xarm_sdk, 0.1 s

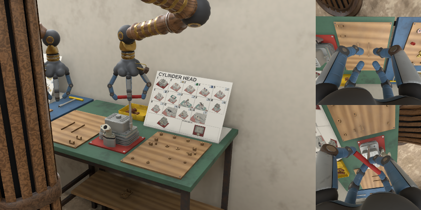R 505 196 229, 1 0 -100, -79 61 -1, 103, tips 0 -61 178, 15 0 178, 0 62 178, -13 0 178. L 309 525 189, 0 0 -100, -91 42 0, 46, tips 0 33 179, 33 0 179, 0 -33 179, -33 0 179. Base. Camera -441 -1088 807, 61 70 -36, 75 -66 0
right.set_servo_cartesian([505.1, 195.6, 229.4, -179.6, 0.1, -127.9])
right.set_gripper_position(448)
right.move_thumb(0.0, -60.9, 177.9)
right.move_index(14.5, -0.3, 177.9)
right.move_middle(0.0, 61.6, 177.9)
right.move_ring(-13.0, 0.0, 178.1)
left.set_servo_cartesian([308.7, 524.8, 189.0, 179.9, -0.2, -114.6])
left.set_gripper_position(200)
left.move_thumb(0.0, 32.9, 178.8)
left.move_index(32.7, 0.2, 178.9)
left.move_middle(0.1, -32.7, 178.6)
left.move_ring(-32.7, -0.1, 179.0)
base.move(0.0, 0.0, 0.0)

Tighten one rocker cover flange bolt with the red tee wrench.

right.set_servo_cartesian([505.0, 195.2, 225.6, -179.6, 0.1, -127.7])
right.set_gripper_position(384)
right.move_thumb(-1.0, -31.9, 169.8)
right.move_index(-18.7, -0.4, 152.8)
right.move_middle(0.9, 19.5, 164.0)
right.move_ring(22.9, 0.0, 151.0)
left.set_servo_cartesian([308.5, 524.7, 189.0, 179.9, -0.2, -114.6])
left.set_gripper_position(201)
left.move_index(33.2, 0.1, 178.9)
left.move_middle(0.1, -33.0, 178.7)
left.move_ring(-33.1, -0.2, 179.1)
base.move(-0.1, -0.1, 0.0)
